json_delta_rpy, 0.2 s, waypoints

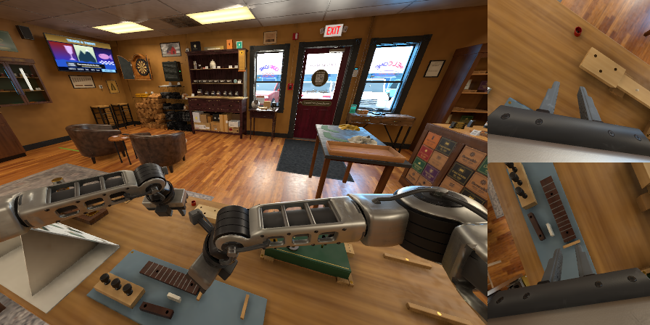R 343 153 103, 10 40 -91, 96 -29 -2, 25. L 508 321 112, 41 8 -91, 21 -98 0, 35. Base. Camera 130 16 514, 88 16 -44, 18 -98 0

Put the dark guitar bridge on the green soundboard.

{"right": {"position": {"x": -39.7, "y": 38.1, "z": -7.1}, "rotation": {"roll": 0.5, "pitch": -0.5, "yaw": 11.0}}, "left": {"position": {"x": 0.0, "y": 0.1, "z": -0.1}}, "base": {"forward": -0.1, "left": 0.0, "turn_left": 0.0}}
